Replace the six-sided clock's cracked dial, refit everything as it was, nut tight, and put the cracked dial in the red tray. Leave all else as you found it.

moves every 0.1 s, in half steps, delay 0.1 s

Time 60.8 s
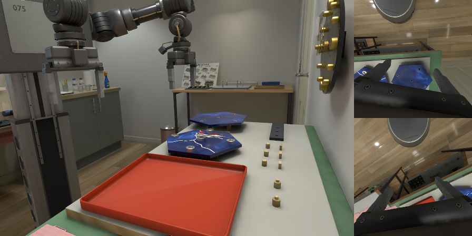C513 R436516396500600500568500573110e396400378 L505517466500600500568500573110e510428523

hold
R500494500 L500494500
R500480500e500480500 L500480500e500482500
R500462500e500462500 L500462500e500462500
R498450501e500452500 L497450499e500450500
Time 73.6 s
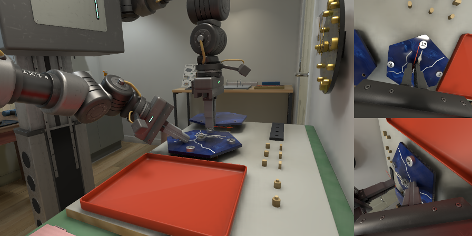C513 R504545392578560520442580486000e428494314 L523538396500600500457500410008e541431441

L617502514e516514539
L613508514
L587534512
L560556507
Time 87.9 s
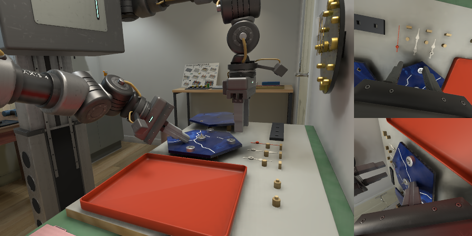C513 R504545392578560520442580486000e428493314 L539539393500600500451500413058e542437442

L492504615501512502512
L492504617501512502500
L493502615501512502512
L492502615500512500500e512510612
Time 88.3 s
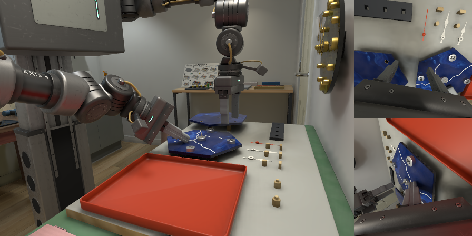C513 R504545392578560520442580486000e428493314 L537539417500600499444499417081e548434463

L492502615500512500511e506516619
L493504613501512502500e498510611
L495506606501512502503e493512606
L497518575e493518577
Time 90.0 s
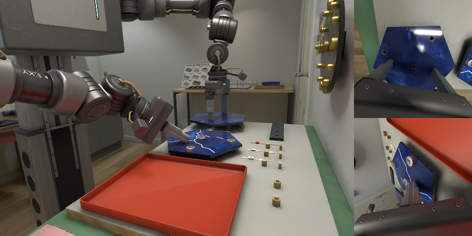C513 R504545392578560520442580486000e428493314 L535544448500600500445500417100e549440497

L504508499500444500500
L502508499501456502500
L503508501501470502500
L502508499500484500500
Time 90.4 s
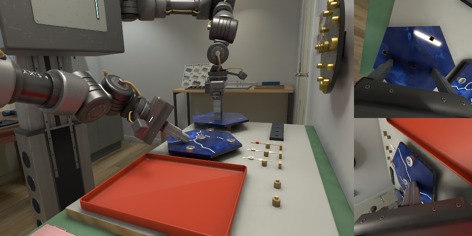C513 R504545392578560520442580486000e428493314 L535544448500600500477500403100e549442497

hold
hold
hold
R502504499498498505500 L503490497
R506490498498492505500 L502476489501500502489e504478492
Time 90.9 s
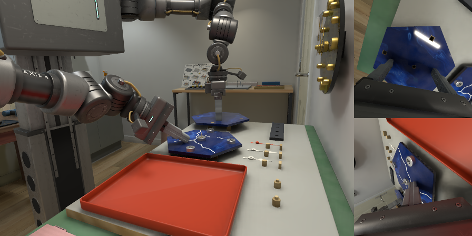C513 R504545392578560520442580486000e428493314 L535544448500600500484500401100e549442497

R512486498494476508500 L501470455500504500500e509474459
R516486497491456512500 L495478419500510500480e512482419
R514494493490442514500 L493488390500514500500e510492390
R515502488494436513500e526446484 L494498381500516500488e503498382
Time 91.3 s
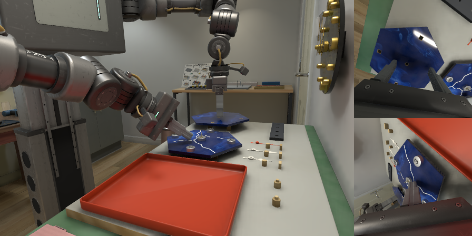C513 R506543392571564529441577474000e432486311 L535539440500600500481500402076e550438490

R516500490499434509500e531432485 L497500376500516500500
R514500493501434504500 L496500379500516500488
R515496495506438498500 L494500381500516500500
R512502498508444497500 L493500382498516501487
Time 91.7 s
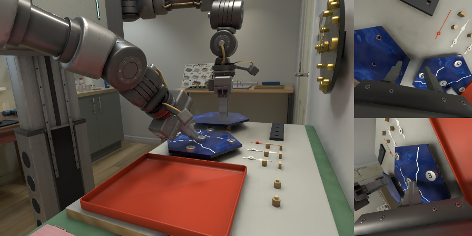C513 R510543390549568554454573449000e438472308 L534539416500600500470500405052e549438466

R510510499507462495500 L494500381498516501500
R508522504505478496500 L495504387499516498497
R502530506 L496518417499512498500
R501528502 L497534450
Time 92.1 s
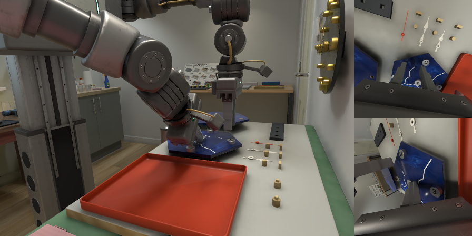C513 R512545390533564569472576442000e442470311 L533539393499600500460500409036e543440445

R499528503 L502540480
L505536496
L506522500
L504510501500500500464
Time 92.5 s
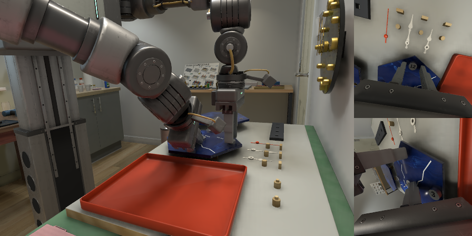C513 R512545390534562570474578443000e442472311 L531545386500600500457500410036e539445438

hold
hold
hold
hold
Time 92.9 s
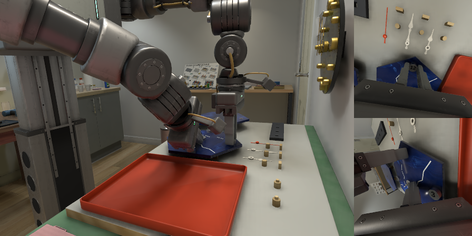C513 R512545390534562571474578443000e442472311 L531546386500600500457500410019e539445438

hold
hold
hold
hold
hold
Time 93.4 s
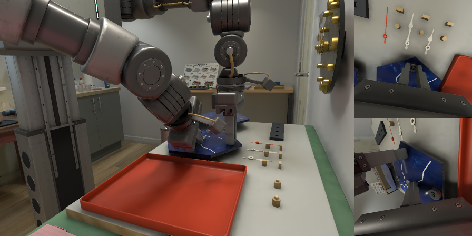C513 R512545390534562571474578443000e442472311 L531546386500600500457500410017e539445438

L506502500
hold
hold
L504500501
L504496501
